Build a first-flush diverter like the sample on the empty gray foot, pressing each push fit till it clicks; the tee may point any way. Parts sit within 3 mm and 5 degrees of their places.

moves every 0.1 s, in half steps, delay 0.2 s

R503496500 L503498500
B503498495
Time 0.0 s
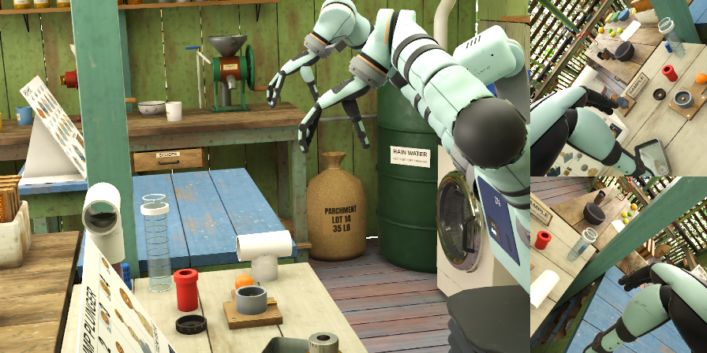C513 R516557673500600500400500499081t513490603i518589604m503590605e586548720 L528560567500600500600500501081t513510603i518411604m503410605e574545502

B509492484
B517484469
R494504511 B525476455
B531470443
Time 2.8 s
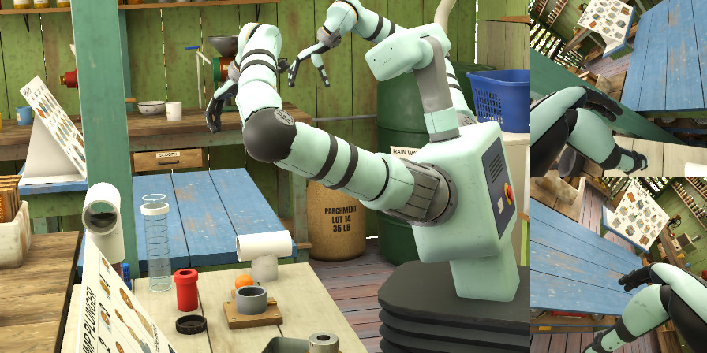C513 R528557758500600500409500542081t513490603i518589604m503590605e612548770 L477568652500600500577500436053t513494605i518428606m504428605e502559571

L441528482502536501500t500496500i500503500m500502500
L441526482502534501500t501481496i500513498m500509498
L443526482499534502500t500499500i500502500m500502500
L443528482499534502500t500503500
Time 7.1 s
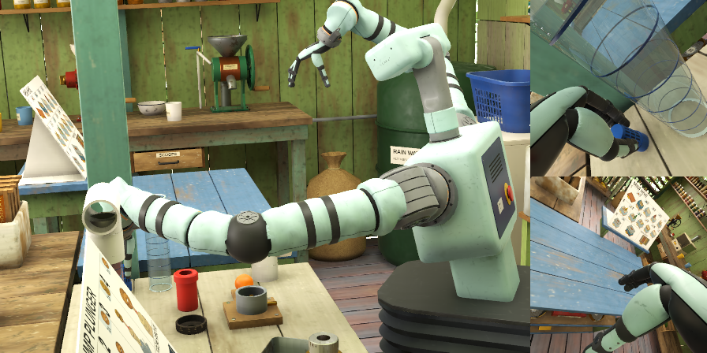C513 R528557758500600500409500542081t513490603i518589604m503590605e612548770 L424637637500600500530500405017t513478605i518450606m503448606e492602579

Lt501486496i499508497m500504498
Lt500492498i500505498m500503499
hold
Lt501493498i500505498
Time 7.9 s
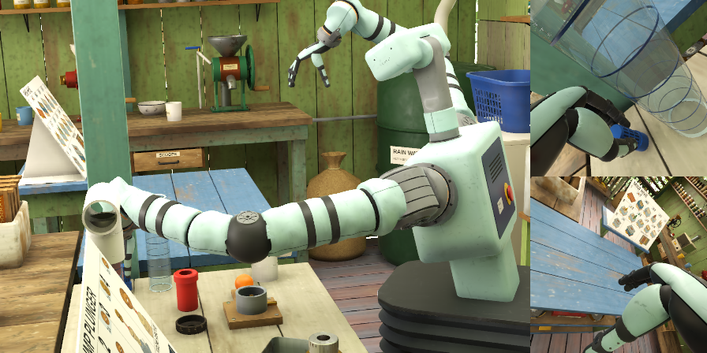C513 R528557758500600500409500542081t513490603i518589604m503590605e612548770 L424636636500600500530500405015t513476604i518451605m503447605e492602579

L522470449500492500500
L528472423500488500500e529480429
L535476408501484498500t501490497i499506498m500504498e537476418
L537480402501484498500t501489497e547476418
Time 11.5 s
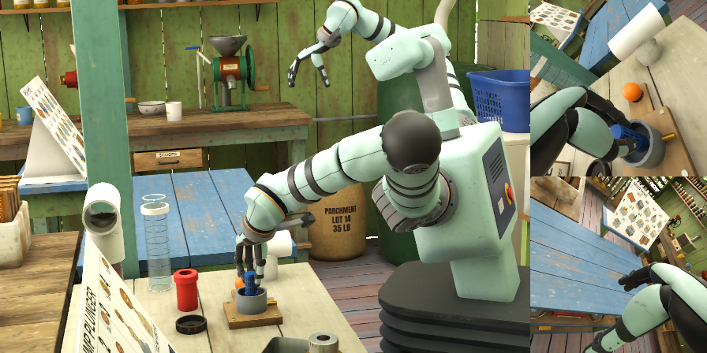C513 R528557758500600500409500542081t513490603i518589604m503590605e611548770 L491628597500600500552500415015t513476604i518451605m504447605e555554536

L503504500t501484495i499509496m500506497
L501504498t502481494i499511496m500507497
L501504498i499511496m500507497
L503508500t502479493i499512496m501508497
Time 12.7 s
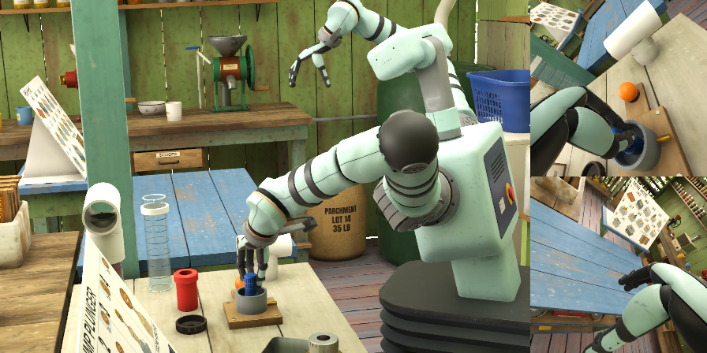C513 R528557759500600500409500542081t513490603i518589604m503590605e611548770 L491631598500600500552500415000t518464600i515457603m504451603e553554536

L497502490t499496499i501503499m500502500
L498500493t499501500i499500500m500500499
L498498493t499502499i497499499m500499499
L498496493i498499499m500499499
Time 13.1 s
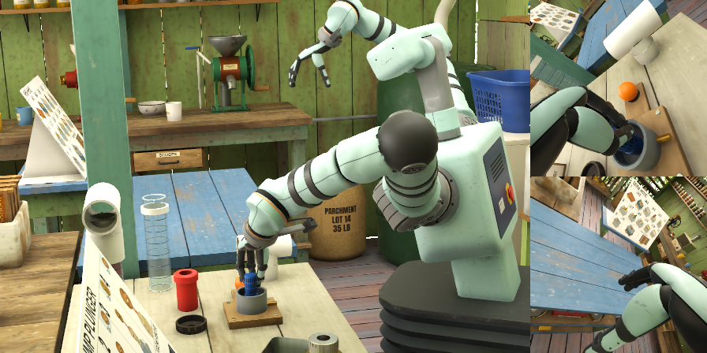C513 R528557758500600500409500542081t513490603i518589604m503590605e611548770 L491631598500600500552500415000t519464601i516456604m504449604e553554536

Lt498503500i499498499m500498500
L499492494t497509502i499492500m500495500
L499480494t494520504i500482501m500486501
L498466496t492531503i500473500m500482501
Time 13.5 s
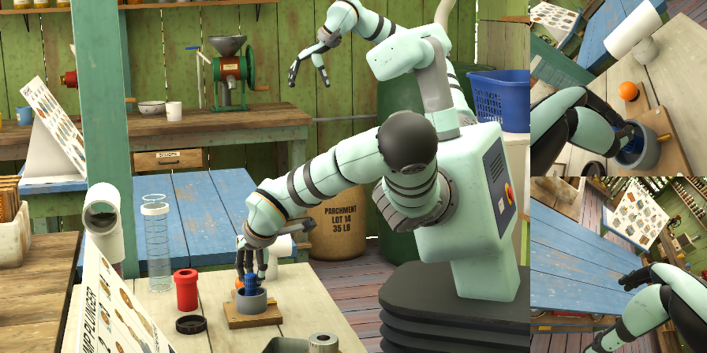C513 R528557758500600500409500542081t513490603i518589604m503590605e611548770 L491631597500600500552500415003t520465600i515453603m503447603e553554536

L497444500t491537500i503474501m500480502
L494424505500498500500t496524500i503481501m500484501e515502497
L480414520500494500500t500510500i503491501e491508496
L462412534500492500500t502499501
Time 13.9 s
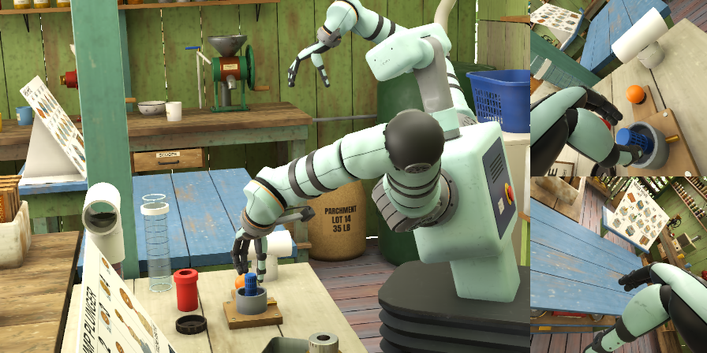C513 R528557758500600500409500542081t513490603i518589604m503590605e611548770 L490622597500600500553500415059t512498604i515425605m503427605e557554536

L446420544500490500500
L434430553500490500500
L430440559502490501500t500499500
L428448561502488501500
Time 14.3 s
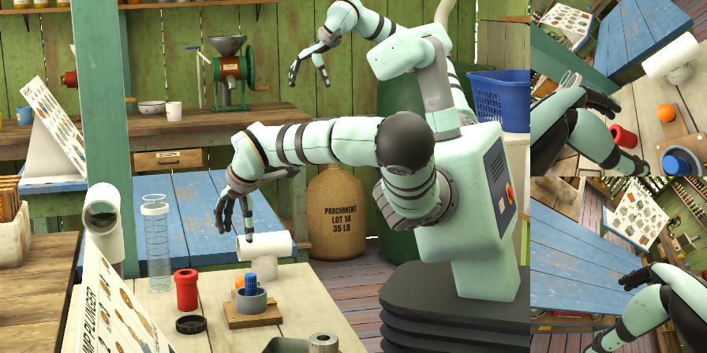C513 R528557758500600500409500542081t513490603i518589604m503590605e611548770 L480604605500600499558499419069t513502604i518420605m503420605e544556537

L426452561502488501500e351610540
L421456563503488502500e362594569
L421462568500488503500e384558590
L422466569499488502500
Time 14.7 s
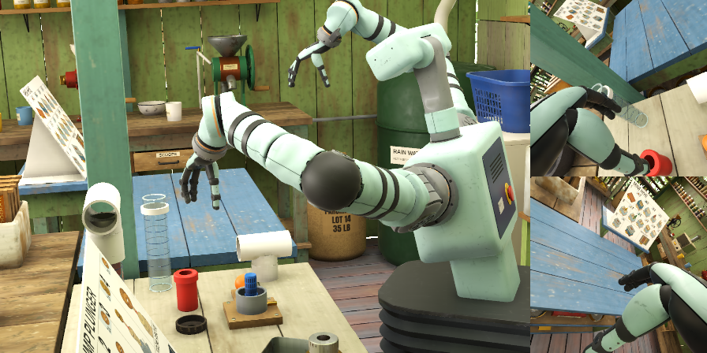C513 R528557758500600500409500542081t513490603i518589604m503590605e611548770 L463592618501600501565500424068t513501604i518420605m503420605e514576546

L431476568499490504500
L440492560499492504500
L458510538
L477520520
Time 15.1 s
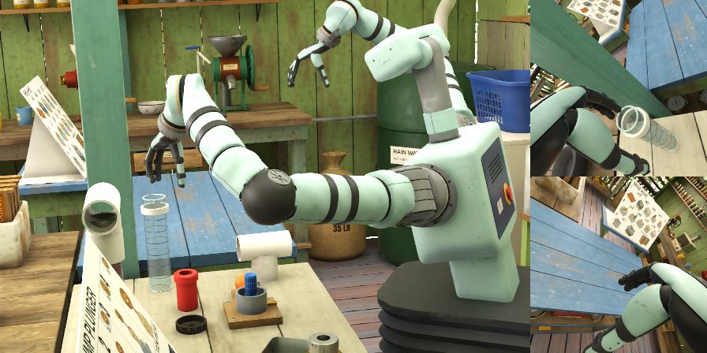C513 R528557758500600500409500542081t513490603i518589604m503590605e612548770 L446587633501600500571499429068t513501604i518420605m503420605e498580566

L491514508
hold
hold
L503498500
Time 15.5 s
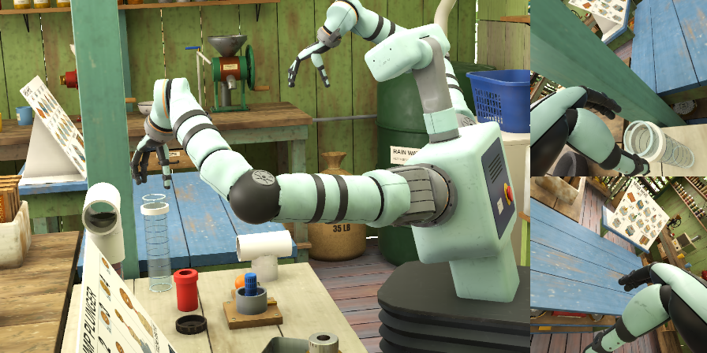C513 R528557758500600500409500542081t513490603i518589604m503590605e612548770 L441590637500600500572500430068t513501604i518420605m503420605e496582569

hold
hold
L501498498
hold
hold
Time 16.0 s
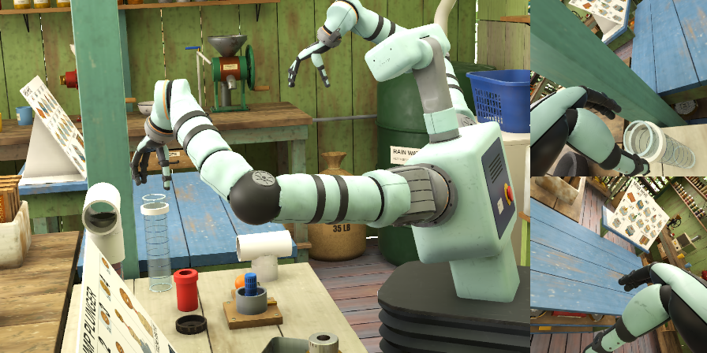C513 R528557758500600500409500542081t513490603i518589604m503590605e612548770 L441590637500600500572500430068t513501604i518420605m503420605e496582568

L504508498t500497500i500503500m500503500
L504520498t500495500i500505500m500505500
L504528498t500495500
L503532500t500495500i500505500m500505500
L503526500t500495500i500505500m500505500
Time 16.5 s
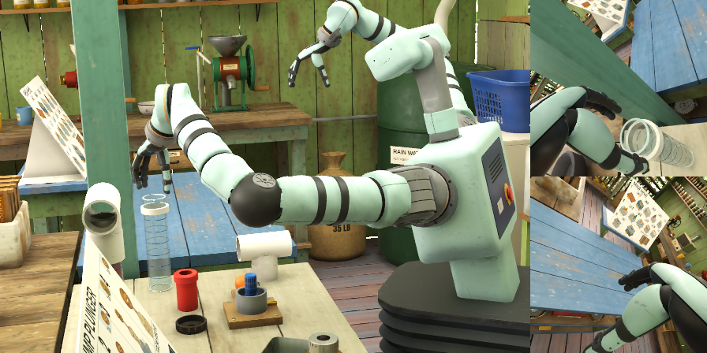C513 R528557758500600500409500542081t513490603i518589604m503590605e612548770 L442593637500600500572500430062t513498604i518423605m503423605e496584567

L503518500t500495500i500505500m500505500
L503508500t500495500i500505500m500505500
L503500500t500495500i500505500m500505500
Lt500496500i500505500m500505500
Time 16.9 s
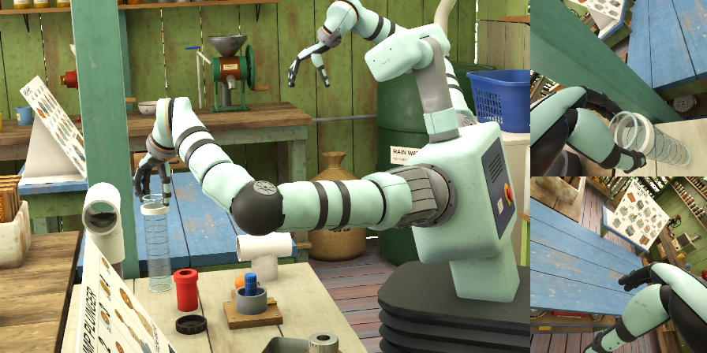C513 R528557758500600500409500542081t513490603i518589604m503590605e612548770 L442599637500600500572500430050t513492604i518429605m503430605e497586565

Lt500496500i500505500m500505500
Lt500501500i500499500m500502500
Lt500490499i500505499m500503499
Lt501479496i500512498m500505498
Lt502471494i500518497m500508498
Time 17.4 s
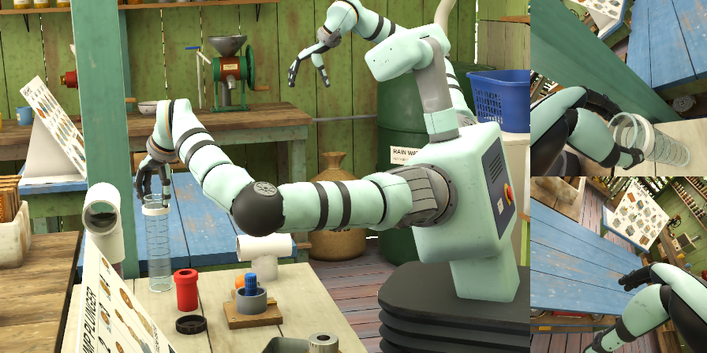C513 R528557758500600500409500542081t513490603i518589604m503590605e612548770 L442599637500600500572500430041t513487604i518434605m503434605e497586565

Lt502473494m500509498
Lt502472493i499519496m500511498
Lt502473493
L503494500
L503482500i499519496
L504466498
L514446495500498500500
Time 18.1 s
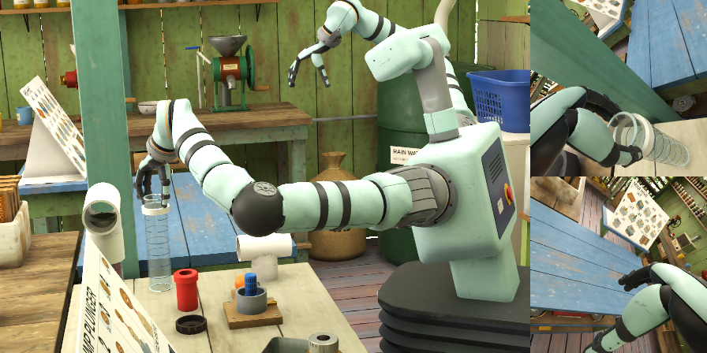C513 R528557758500600500409500542081t513490603i518589604m503590605e612548770 L442598637500600500572500430041t513487605i518434605m503434605e497585566

L528430489500496500500
L551432479500494500500
L571440469500492500500
L585456461500490500500
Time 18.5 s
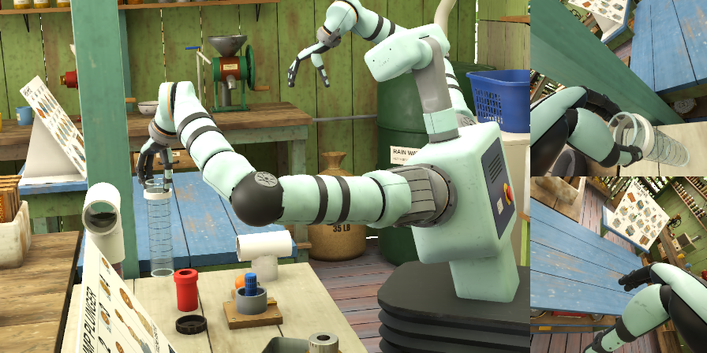C513 R528557758500600500409500542081t513490603i518589604m503590605e612548770 L446587635500600500573500432041t513487605i518434605m503434605e499578564

L590470455500490500500
L587476448501492498500
L585476441500492497500
L577476433500492497500
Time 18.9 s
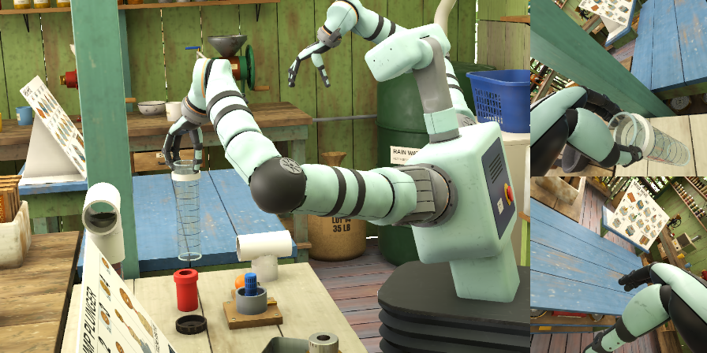C513 R528557758500600500409500542081t513490603i518589604m503590605e612548770 L464579626499600501578501437041t513487605i518434605m503435605e511571551

L570478428500492497500
L563478420498492499500
L559480416498492499500
L550488425500494497500
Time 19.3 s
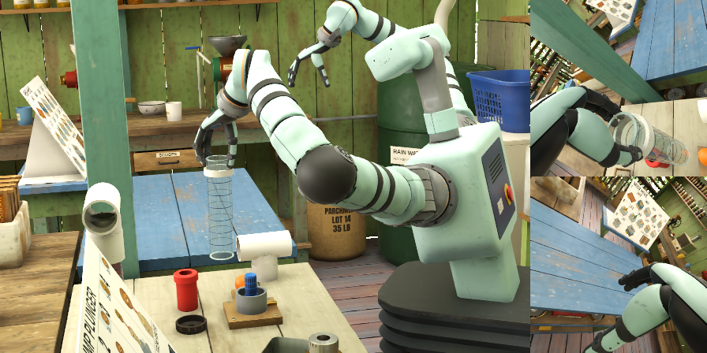C513 R528557758500600500409500542081t513490603i518589604m503590605e612548770 L481574609499600500582501443041t513487605i518434605m503435605e534563538

L540498438500496497500
L525508461
L512514481
L505510494500500500500
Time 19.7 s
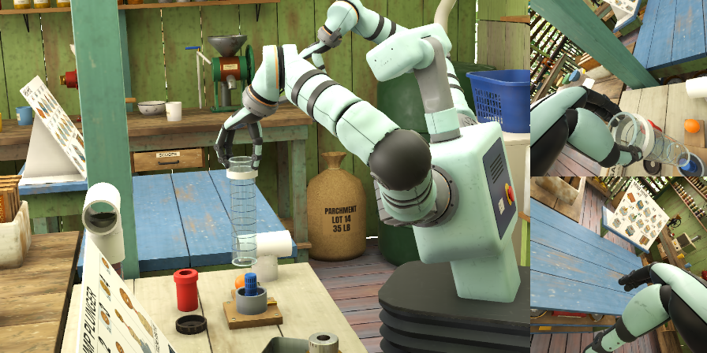C513 R528557758500600500409500542081t513490603i518589604m503590605e611548770 L490574596500600501584501446041t513487605i518434605m503435605e555560533

hold
hold
hold
hold
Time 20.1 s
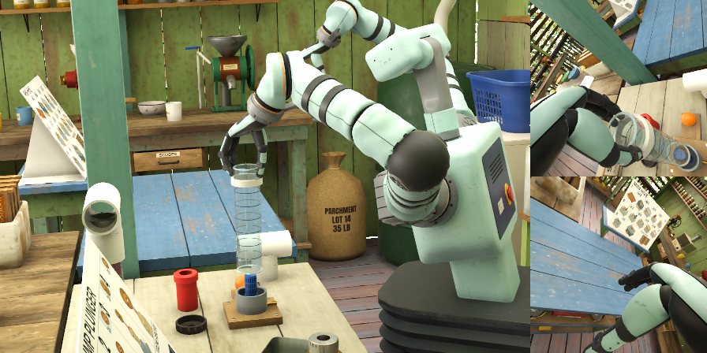C513 R528557758500600500409500542081t513490603i518589604m503590605e611548770 L490576595500600501584500446041t513487605i518434605m503435605e557561533

L503504500
L502512501
L503522500
L503528500
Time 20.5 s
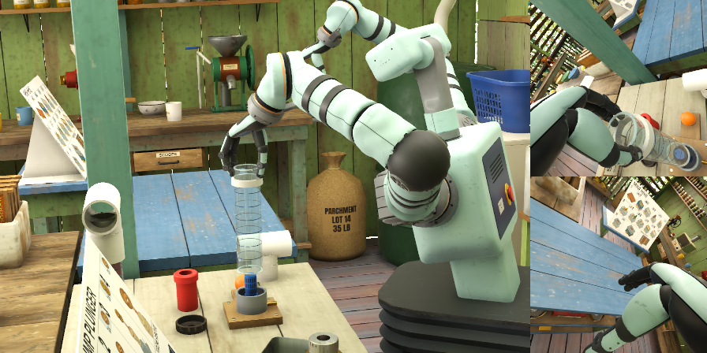C513 R528557758500600500409500542081t513490603i518589604m503590605e611548770 L490577595500600501584500446041t513487605i518434605m503435605e557561532

L504528501
L503524500
L503520500
L503516500
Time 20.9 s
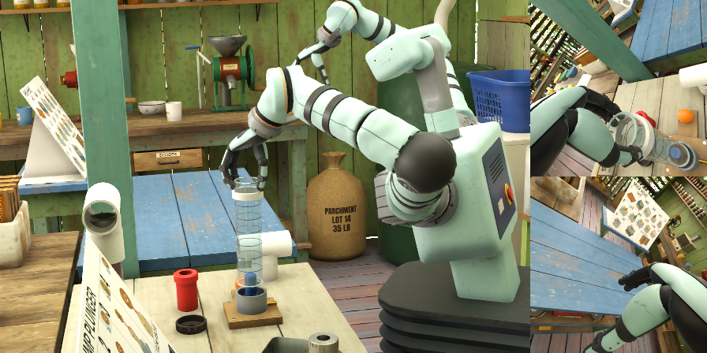C513 R528557758500600500409500542081t513490603i518589604m503590605e611548770 L491584595500600501584500446041t513487605i518434605m503435605e560561532

L502516501
L500516503
L500516503
L502516501
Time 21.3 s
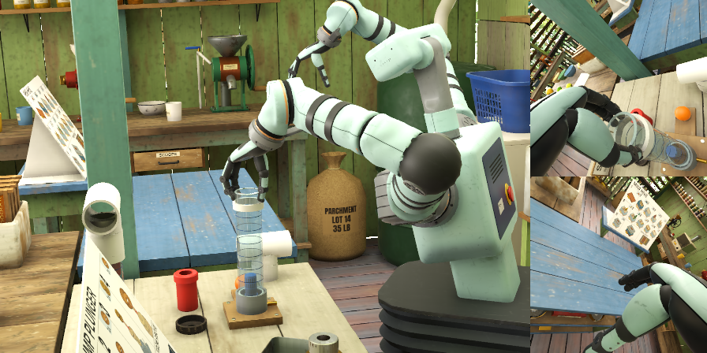C513 R528557758500600500409500542081t513490603i518589604m503590605e611548770 L490589595500600501584500446041t513487605i518434605m503435605e561562532

L503514500
L503510500
L503516500
L500520500
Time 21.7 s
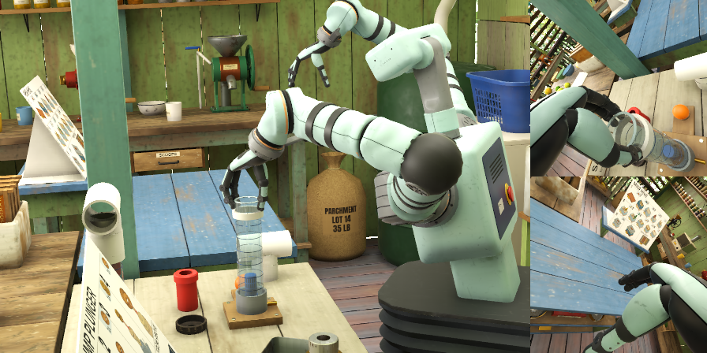C513 R528557758500600500409500542081t513490603i518589604m503590605e611548770 L490592596500600501584501446041t513487605i518434605m503435605e561562532

L498520499
hold
hold
L501514498t502478496i500514498m501507499
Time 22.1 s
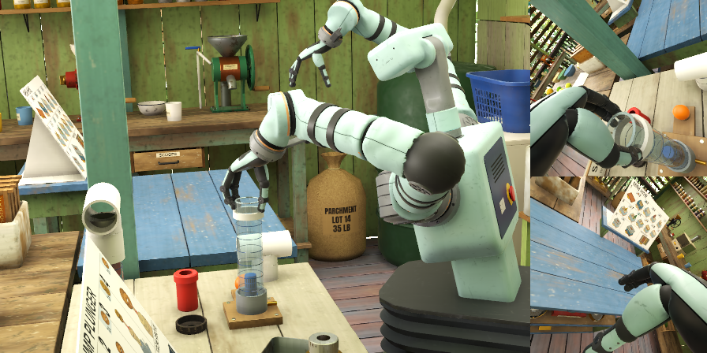C513 R528557758500600500409500541081t513490603i518589604m503590605e611548770 L490592596499600501584502446041t512488604i517435605m502435604e561562532

L501510498t501492500i500505500m500502500
L501506498t500501500i500499500m500499500
L501500498t500501500i500499500
L502498497t500501500i500498500m500498501
L504492498t500502500i500498500m500497500
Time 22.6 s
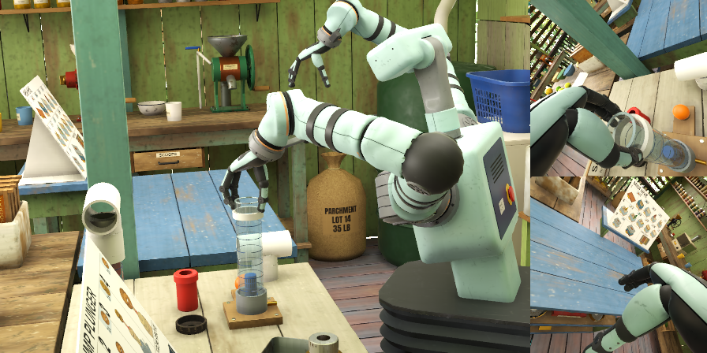C513 R528557758500600500409500542081t513490603i518589604m503590605e611548770 L490592596500600501584501446043t512490605i517433605m502434604e561562532

L506482499t500506500i500494500m500493501e488502499
L503470500t500510500i500489500m500488500
L503452500t500514500i500485500m501485500
L503440500i500489500m501489500
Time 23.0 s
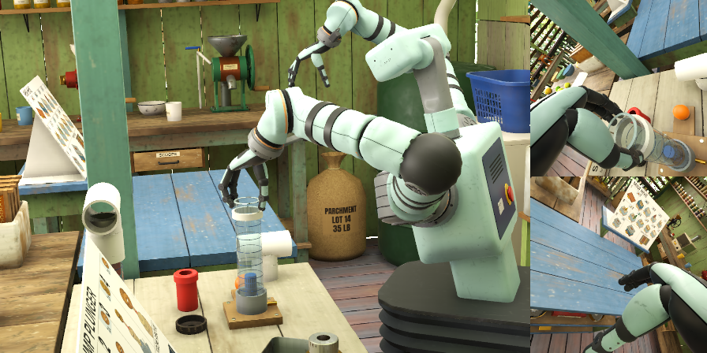C513 R528557758500600500409500542081t513490603i518589604m503590605e612548770 L490590596500600501584501446051t512493605i517429605m502430605e560562531

L503444500
L502456501t501501500
L501476498
hold
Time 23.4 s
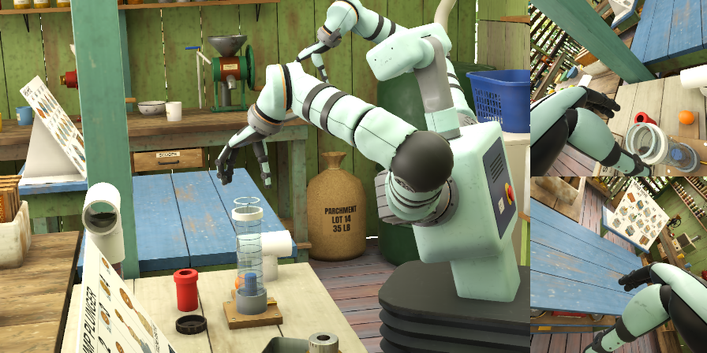C513 R528557758500600500409500542081t513490603i518589604m503590605e611548770 L490578596500600501584500446077t512506605i518416605m503417605e557560532

hold
hold
B500497502
B499488510
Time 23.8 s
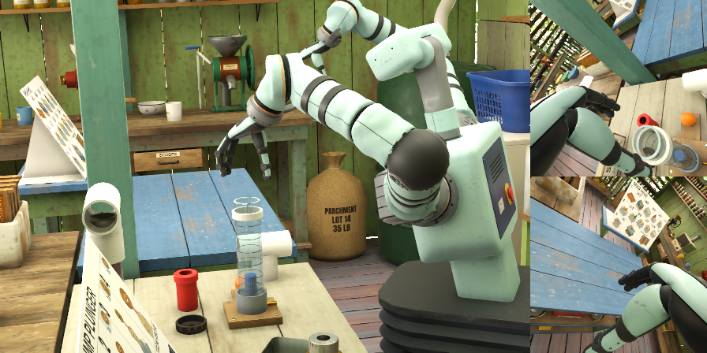C513 R528557758500600500409500541081t513490603i518589604m503590605e612548770 L490577596500600501584500446076t513505605i518416605m503417605e557560533

B497477520
B496465530
B496454539
B496446546
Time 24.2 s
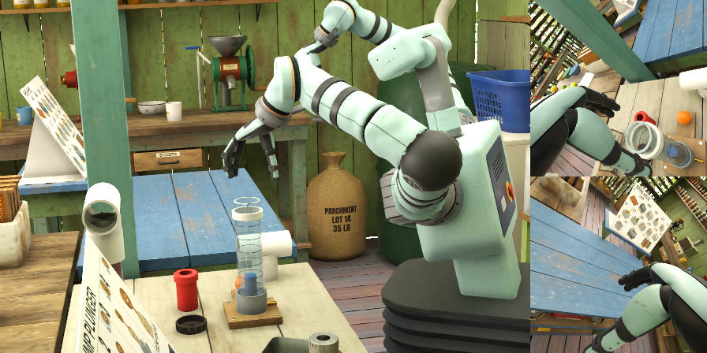C513 R526557760500600500407500536081t513490603i518589604m503590605e610548779 L497578596500600501587500451076t513505605i518416605m503417605e568560538

B495441550
B495439553
B495438554
B495440551
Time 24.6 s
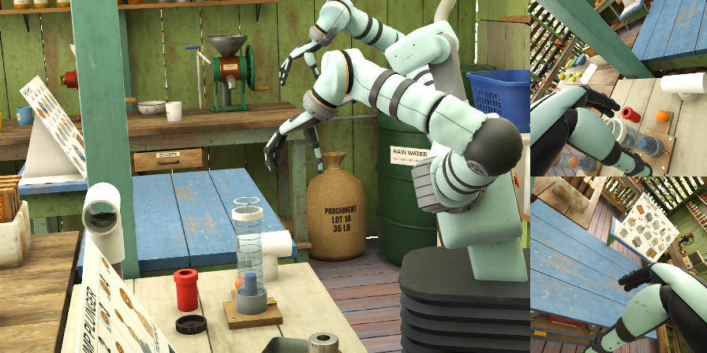C513 R520557771500600500402500519081t513490603i518589604m503590605e600548799 L521577604500600501594500467076t513505605i518416605m503417605e596560555

L502496501 B496445547
B496453541
B496461534
B497472524
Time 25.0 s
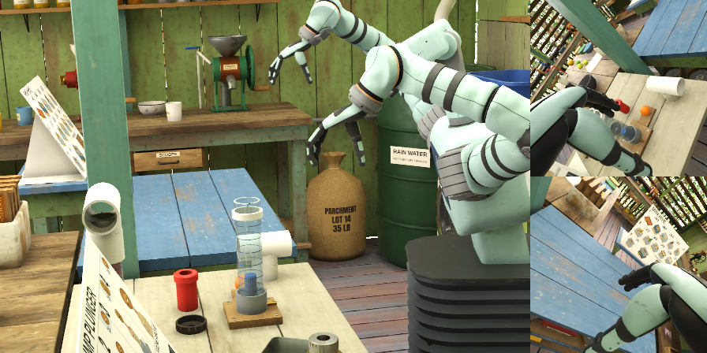C513 R515557778500600500400500507081t513490603i518589604m503590605e589548818 L537576613500600500598500479076t513505605i518416605m503417605e620560576

B499485513
hold
hold
hold
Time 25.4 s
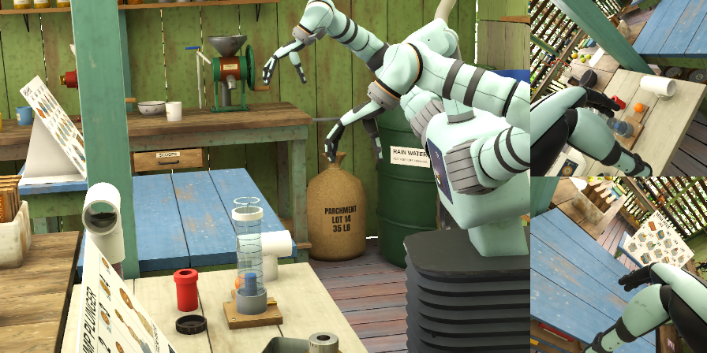C513 R513557780500600500400500502081t513490603i518589604m503590605e584547823 L542577616500600500599500484076t513505605i518416605m503417605e628560583

hold
hold
hold
hold
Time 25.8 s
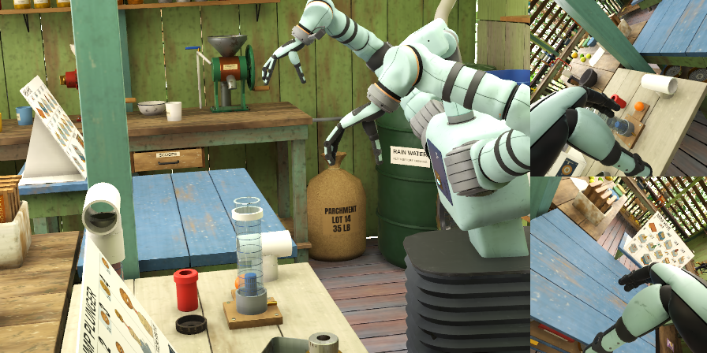C513 R513557779500600500400500502081t513490603i518589604m503590605e585548823 L542577615500600500599500483076t513505605i518416605m503417605e628560583

hold
L490510500t500499500i500502500m500503500
L475522503500498500500t500496500i500505500m500505500
L456540504500494500500m500505500
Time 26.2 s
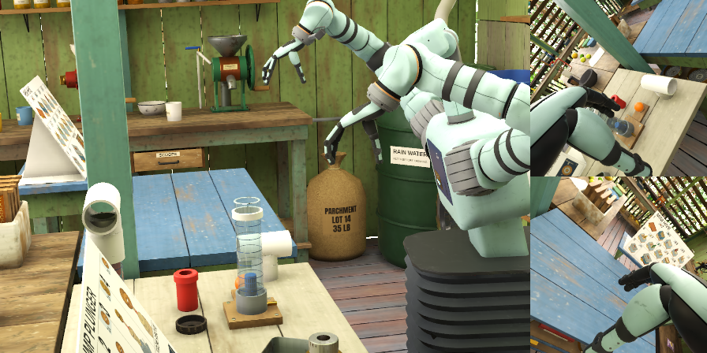C513 R513557779500600500400500502081t513490603i518589604m503590605e585548823 L540579615500600501599500484074t513504605i517417605m503418605e627560583

L440554507500492500500t500497500i500505500m500504500
L431562508499488502500t500497500
L427566507499486502500
L424568507499486502500t500489501i500507501m500504500
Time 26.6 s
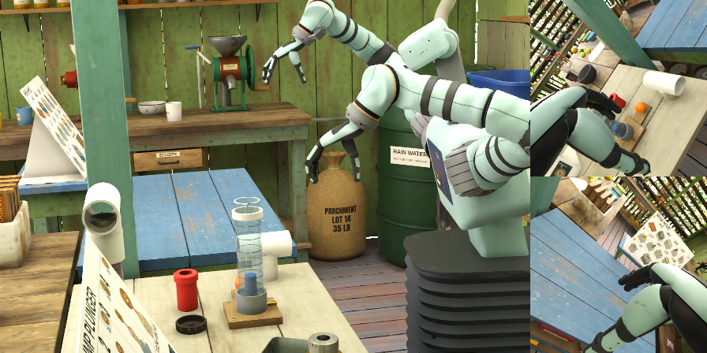C513 R513557779500600500400500502081t513490603i518589604m503590605e585548823 L526592617501600500600499491065t513500605i517423605m503423605e615561580

L424568507500486503500t499500500i501500500m500501500
L426568509500486503500t500491500i500507500m500504500
L426568509499486502500t500503499i500497499m500499500
L426568509499486502500
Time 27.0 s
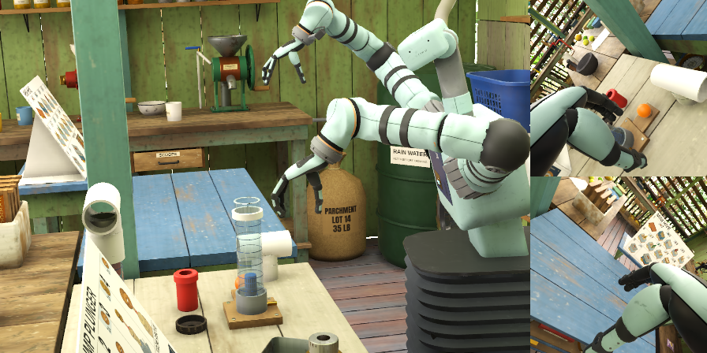C513 R513557779500600500400500502081t513490603i518589604m503590605e585548823 L511605618501600501600499500058t513495605i518426606m503425605e597568578

L424568507499488502500e419550511
L428564505499488502500i500498500
L435558506498488503500m500499500
L451544505t500501500
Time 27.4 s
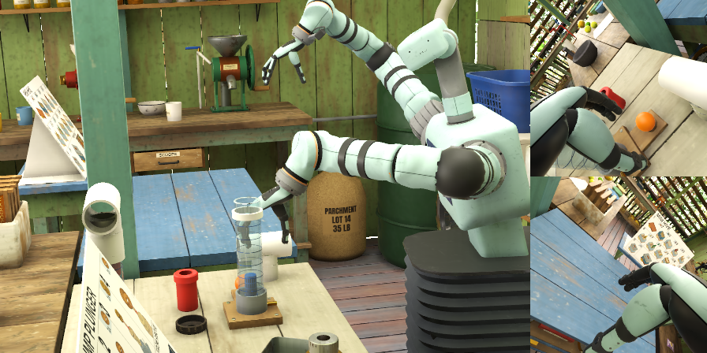C513 R513557779500600500400500502081t513490603i518589604m503590605e585548823 L492623620501600500599498511061t513497605i518423605m503424605e579579580

L469528504500498503500
L486512502
hold
hold
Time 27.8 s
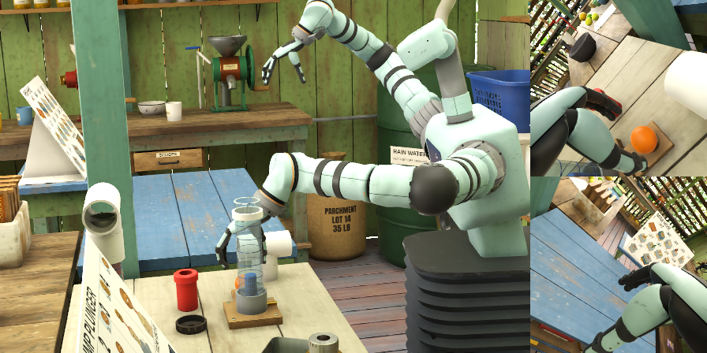C513 R513557779500600500400500502081t513490603i518589604m503590605e585548823 L485629620501600500599499512062t513498605i518423605m503423605e572585582

L502496501
L502500501t500497500i500503500m500503500
L501510498t500495500i500505500m500505500
L501522498i500505500m500505500
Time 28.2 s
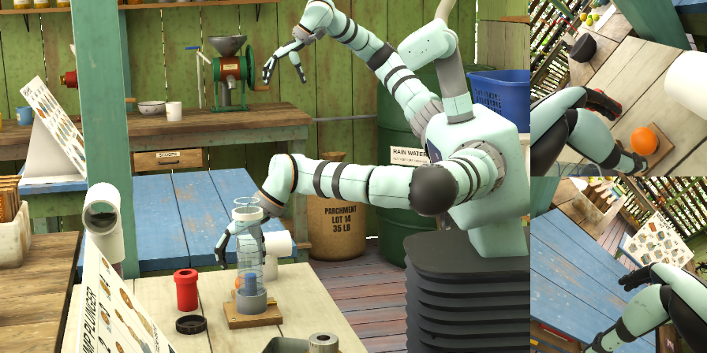C513 R513557779500600500400500502081t513490603i518589604m503590605e585548823 L485629620500600500599500513060t513497605i518425605m503424605e572585582

L503534500t500495500i500505500m500505500
L503540500t500496500i500505500m500505500
L503534500t500496500i500505500m500505500
L503522500t500496500i500505500m500505500
